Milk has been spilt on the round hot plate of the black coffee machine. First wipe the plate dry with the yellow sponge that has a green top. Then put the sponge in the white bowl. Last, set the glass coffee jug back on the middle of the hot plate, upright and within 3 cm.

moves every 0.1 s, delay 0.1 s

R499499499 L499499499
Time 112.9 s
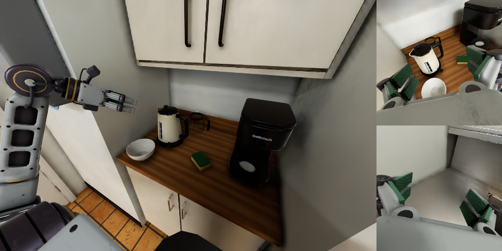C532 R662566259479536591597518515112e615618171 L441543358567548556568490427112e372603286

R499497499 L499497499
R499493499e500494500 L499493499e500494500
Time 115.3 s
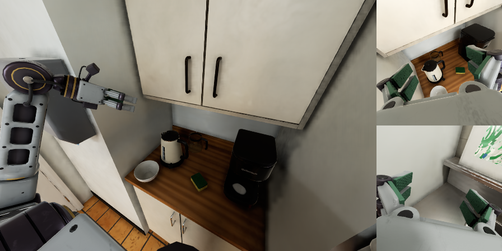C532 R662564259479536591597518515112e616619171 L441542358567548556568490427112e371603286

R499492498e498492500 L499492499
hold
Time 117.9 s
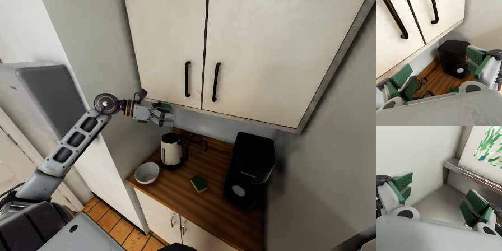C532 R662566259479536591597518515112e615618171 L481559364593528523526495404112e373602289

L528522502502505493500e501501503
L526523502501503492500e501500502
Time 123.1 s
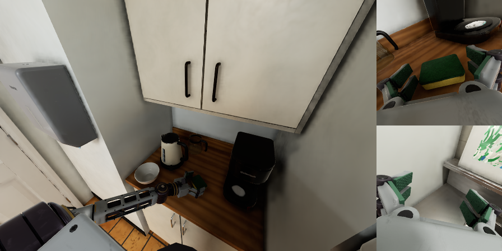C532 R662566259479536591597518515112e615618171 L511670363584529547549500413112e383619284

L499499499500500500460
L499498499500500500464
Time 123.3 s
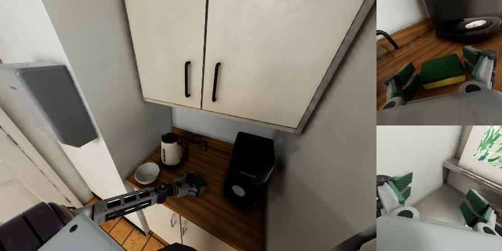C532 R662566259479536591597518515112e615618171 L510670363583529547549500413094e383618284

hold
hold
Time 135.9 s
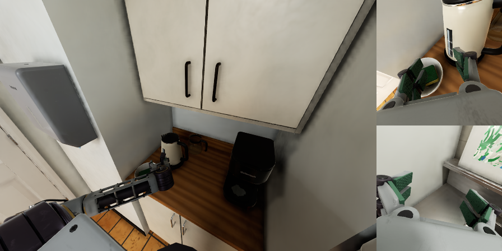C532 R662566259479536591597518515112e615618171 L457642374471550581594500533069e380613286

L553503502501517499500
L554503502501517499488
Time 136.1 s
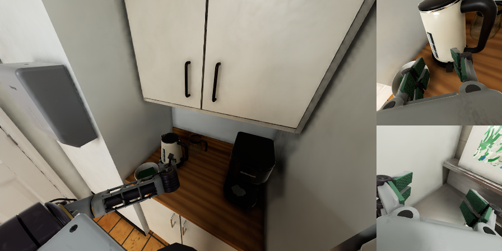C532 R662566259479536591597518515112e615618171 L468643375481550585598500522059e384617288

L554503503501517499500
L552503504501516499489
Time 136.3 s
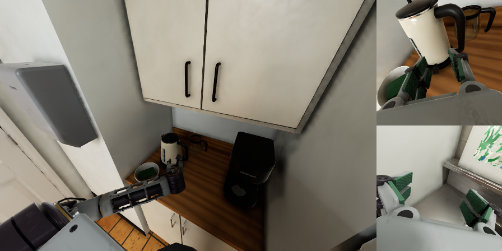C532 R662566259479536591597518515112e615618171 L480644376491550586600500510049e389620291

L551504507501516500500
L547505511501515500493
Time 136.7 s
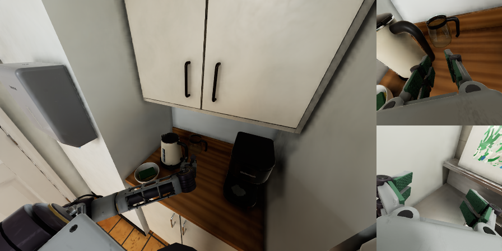C532 R662566259479536591597518515112e615618171 L501646380510548587599500489034e399624296

L533510527500512499500e521503513
L529511532501511499500
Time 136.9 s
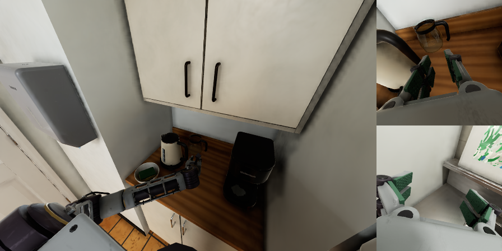C532 R662566259479536591597518515112e615618171 L509648385517548586598500480034e404625299

L524514539501509499500
L520514544500508499500
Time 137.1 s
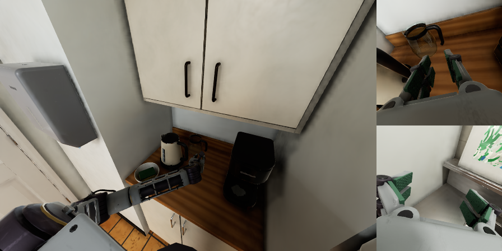C532 R662566259479536591597518515112e614618171 L515651392524547585596500473034e408626302

L518515543500508499500
L516513541500507500500
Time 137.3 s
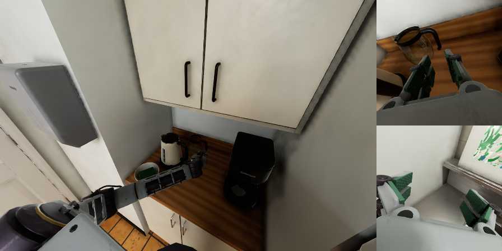C532 R662566259479536591597518515112e614618171 L520654402528547584595500468034e413625306

L512510531500506500500
L506505520
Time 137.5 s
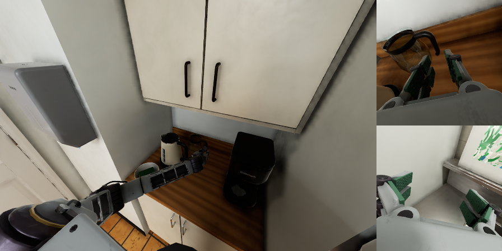C532 R662566259479536591597518515112e614618171 L524657410532547582593501464034e418624310

L501503508
hold
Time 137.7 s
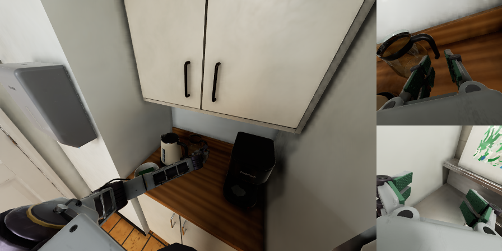C532 R662566258479536591597518515112e614618171 L525658414533547582593500462034e420623312

hold
L498499500
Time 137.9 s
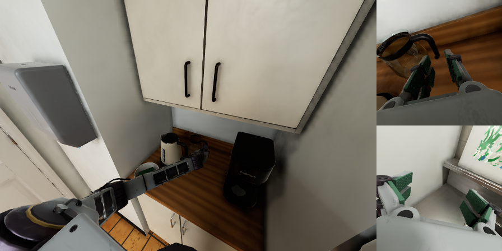C532 R662566258479536591597518515112e614618171 L525658414533547582592500462034e421623312

hold
hold
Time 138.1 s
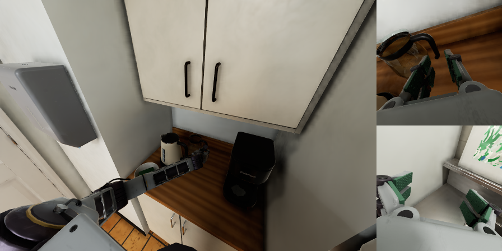C532 R662566258479536591597518515112e614618171 L525658414534547582592500462034e421623312

L499499500500501500500
hold
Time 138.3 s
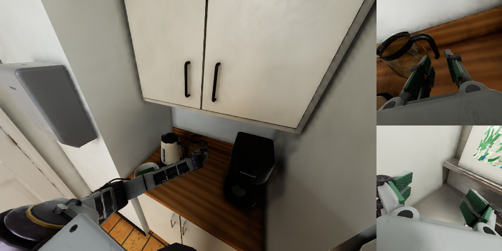C532 R662566259479536591597518515112e614618171 L525658414534547582592500462034e421623312

L498499500
hold
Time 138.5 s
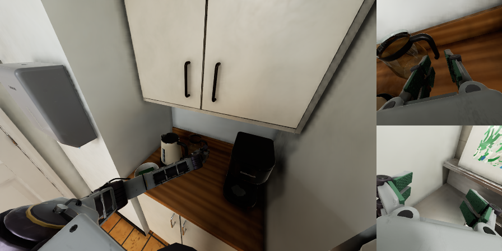C532 R662566259479536591597518515112e614618171 L525658414534547581592500461034e421623313

hold
hold
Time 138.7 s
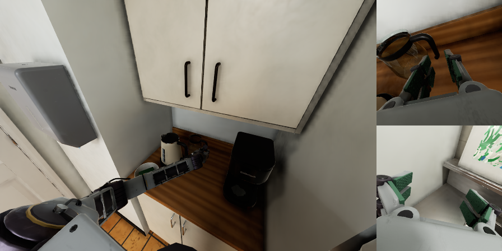C532 R662566259479536591597518515112e614618171 L525658414534547581592500461034e421623313

L500500504
L501502509
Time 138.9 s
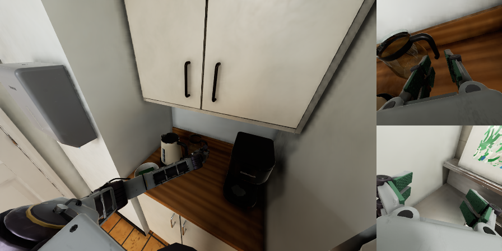C532 R662566259479536591597518515112e614618171 L525659414534547581592500461034e421623313

L504504516
L506505522
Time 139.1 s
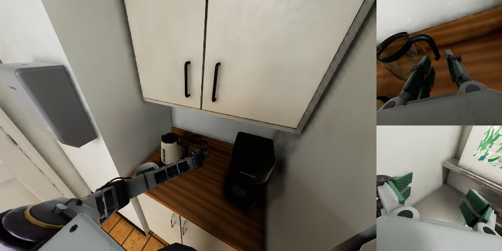C532 R662566259479536591597518515112e614618171 L526660417534547581592500461034e422622313

L507504523
L507502522
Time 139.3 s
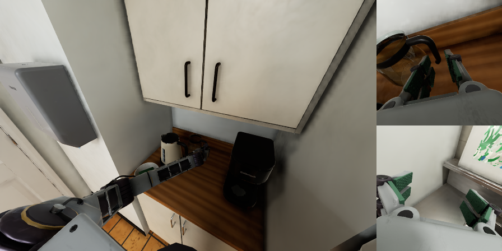C532 R662566259479536591597518515112e614618171 L527661422534547581592500461034e426622315

L507500519
L506500516e521497506
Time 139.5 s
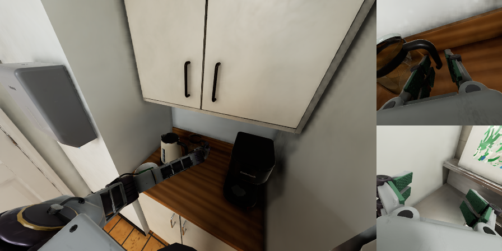C532 R662566258479536591597518515112e614618171 L529662427534547581592500461034e430621317

L504499512
L502499508
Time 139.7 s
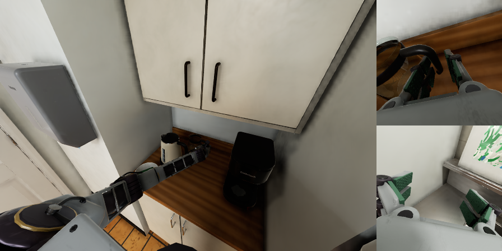C532 R662566258479536591597518515112e614618171 L531662430534547581592500461034e434620318

hold
hold
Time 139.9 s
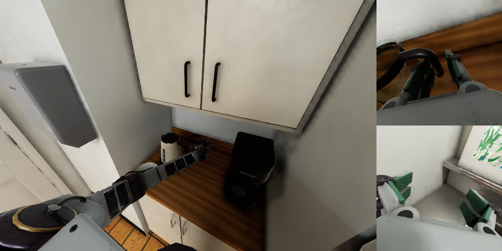C532 R662566258479536591597518515112e614618171 L531662432534547581592500461034e436620319

hold
L498498500500500500466
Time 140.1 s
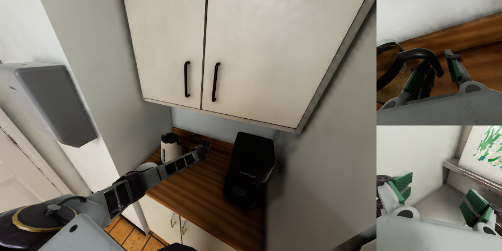C532 R661566258479536591597518515112e614618171 L531662432534547581592500461034e436620319

hold
hold
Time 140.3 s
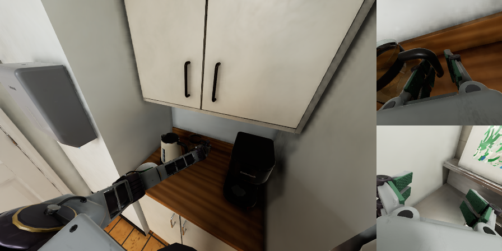C532 R662566258479536591597518515112e614618171 L531662432534547581592500461027e436619319

hold
hold
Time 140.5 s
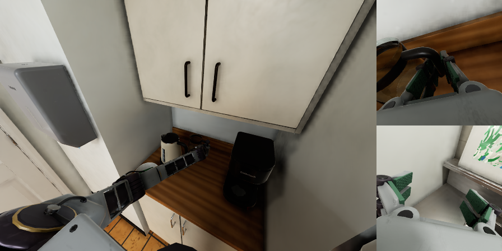C532 R662566258479536591597518515112e614618171 L531662432534547581592500461016e436619319

hold
hold
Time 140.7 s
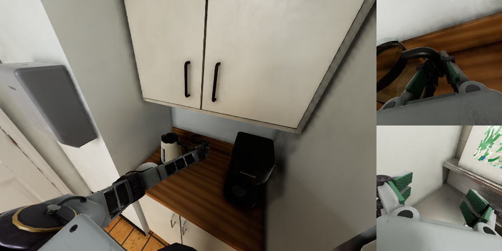C532 R662566258479536591597518515112e614618170 L531662432534547581592500461016e436619319

hold
hold
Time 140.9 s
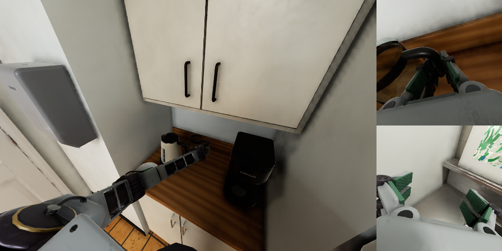C532 R662566258479536591597518515112e614618171 L531662432534547581592500461016e436619319

hold
L498496499
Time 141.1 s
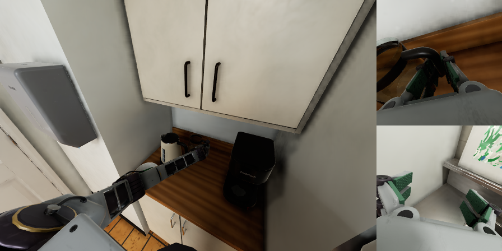C532 R662566258479536591597518515112e614618170 L531662432534547581592500461016e436619319

hold
hold
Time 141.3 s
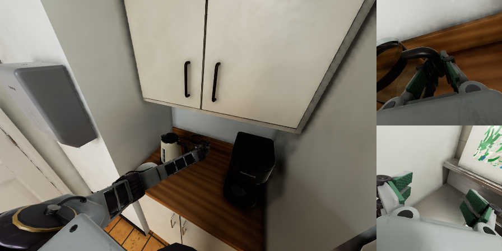C532 R662566258479536591597518515112e614618170 L531662432534547581592500461016e436619319

hold
L499493499
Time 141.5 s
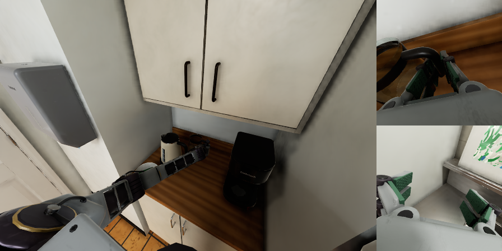C532 R662566258479536591597518515112e614618170 L531662432534547581592500461016e436619319

L499487498
L499479495
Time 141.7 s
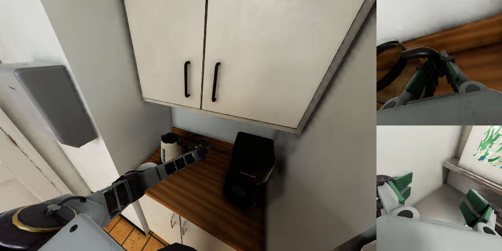C532 R662566258479536591597518515112e614618170 L531661432534547581592500461016e436619319

L499475490501502500500
L500478477501506500500
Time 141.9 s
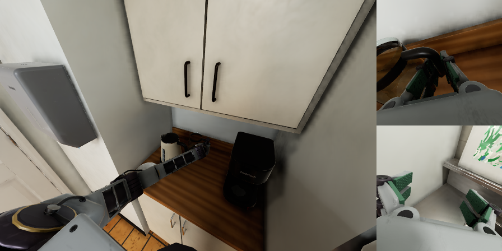C532 R662566258479536591597518515112e614618170 L531657430535547581592499461016e434619319

L500484463501509501500
L502489453501511501500
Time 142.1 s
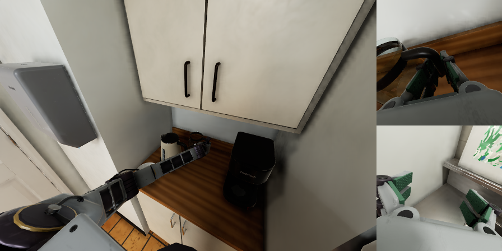C532 R661566258479536591597518515112e614618170 L531652425539547579590499456016e429618319

L503491450500512500500
L502493449500513500500e471499491
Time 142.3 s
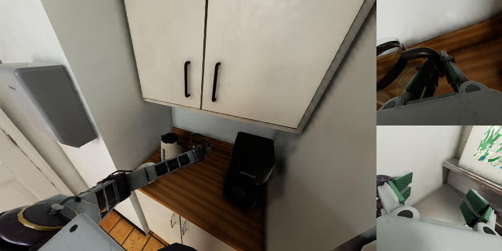C532 R662566258479535591597518515112e614618170 L532651414545547576586500449016e422618318

L502494449501513501500
L502494447501513501500
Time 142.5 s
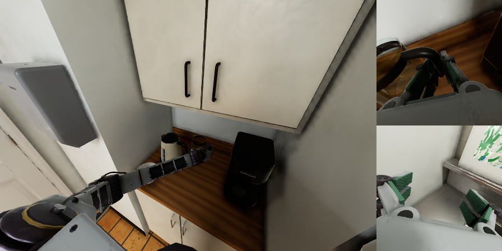C532 R662566258479536591597518515112e614618171 L533649404552547571581499442016e416617316

L502493447500513500500
L502495447500514500500
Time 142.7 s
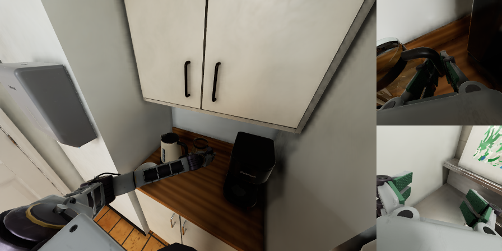C532 R662566258479536591597518515112e614618171 L534648393558547567575500434016e410616314

L501496447501514500500
L501496447501514500500
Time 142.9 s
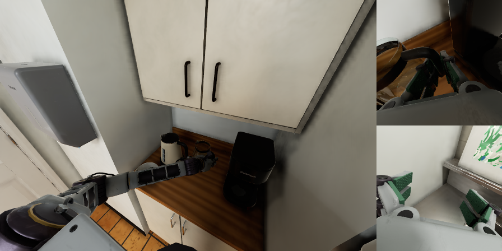C532 R662566258479536591597518515112e614618171 L535648382564547560569500427016e404614313

L500497447500513500500
L501498447500513500500e484492494
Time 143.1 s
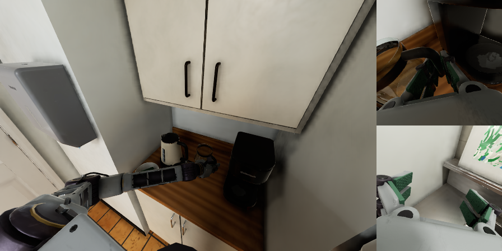C532 R662566258479536591597518515112e615618171 L535647371570547554561499421016e399612312

L500499446501514500500e485493494
L500498448501514500500e487492496
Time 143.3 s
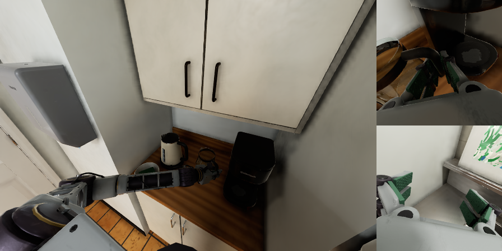C532 R662566259479536591597518515112e614618171 L535647360575547547554499416016e396610310

L499499452501513501500
L500498464501510500500
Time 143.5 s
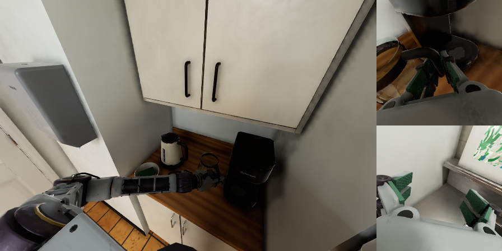C532 R662566259479536591597518515112e615618171 L536647349579547540545499411016e392608309

L499499476500506500500
L499498489500503500500
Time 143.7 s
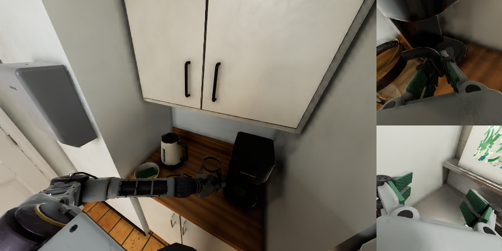C532 R662566259479536591597518515112e615618171 L536647342581547535539499408016e390607309

L499498496
hold
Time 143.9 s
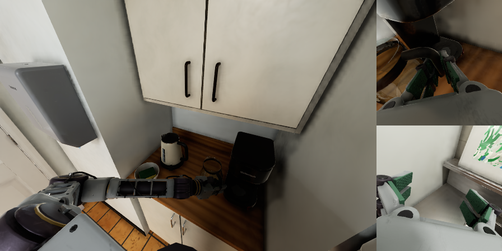C532 R662566259479536591597518515112e615618171 L536647341582547533538499408016e390606309

L498498500502500500500
hold
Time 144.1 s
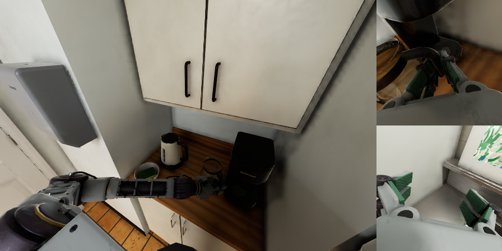C532 R662566259479536591597518515112e615618171 L536647340582547533538499407016e390606309

hold
hold
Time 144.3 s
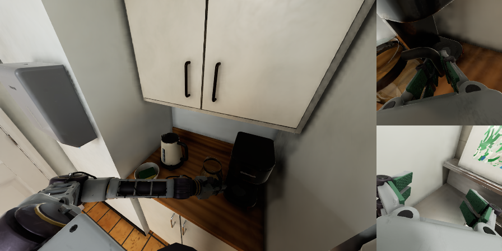C532 R662566259479536591597518515112e615618171 L536647341582547533538500407016e390606309

hold
hold
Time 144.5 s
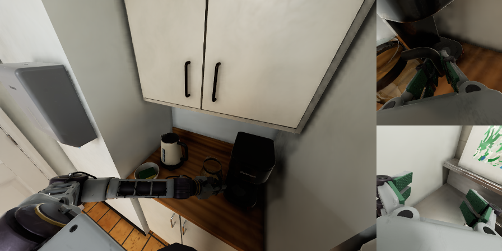C532 R662566259479536591597518515112e615618171 L536647341582547533538500407016e390606309

L499499499
hold
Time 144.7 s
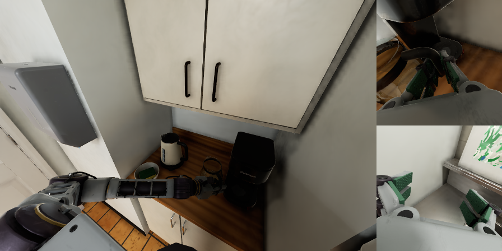C532 R662566259479536591597518515112e615618171 L536647341582547533538499407016e390606309

hold
hold
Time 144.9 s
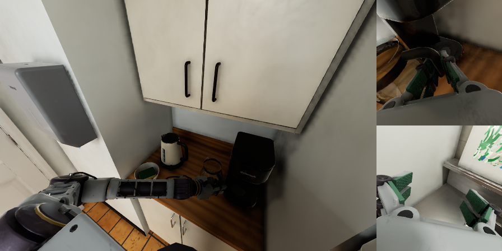C532 R662566259479536591597518515112e615618171 L536648340582547533538500407016e390607309

L503498498
L510499496
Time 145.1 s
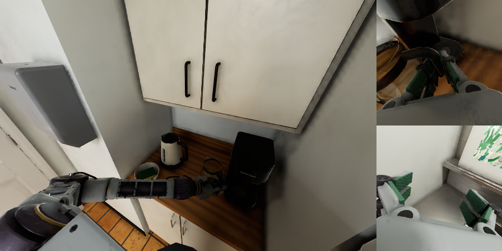C532 R662566259479536591597518515112e615618171 L536648340582547533538500407016e390607309

L520500494
L529500491
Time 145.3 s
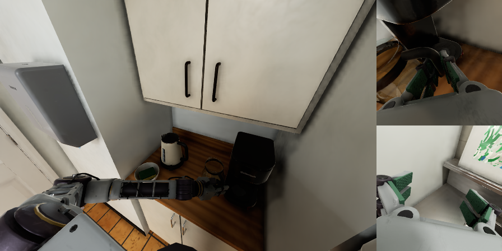C532 R662566259479536591597518515112e615618171 L539648340582547533538500407016e392608309

L533500488500500501500
L533499488
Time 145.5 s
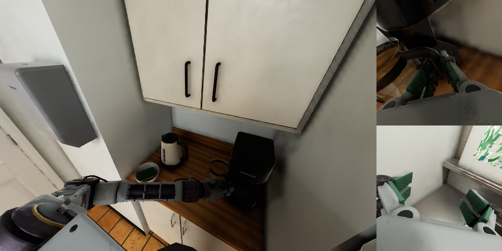C532 R662566259479536591597518515112e615618171 L546649338582547533538499407016e398613310

L532498488e534521500
L531498488e533520498
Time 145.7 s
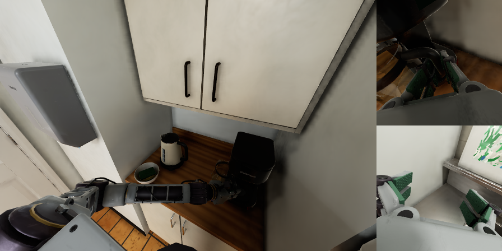C532 R662566259479536591597518515112e614618171 L554649335581548533538499408016e405617311

L530498488e533516498
L531497488e534514498
